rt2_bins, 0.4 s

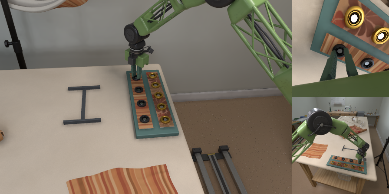R 948 -220 32, 0 0 -100, -98 20 0, 22. Base. Camera 418 741 784, 34 -70 -62, -88 -47 4

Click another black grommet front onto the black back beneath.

0 90 182 131 128 128 128 202 128 128 128
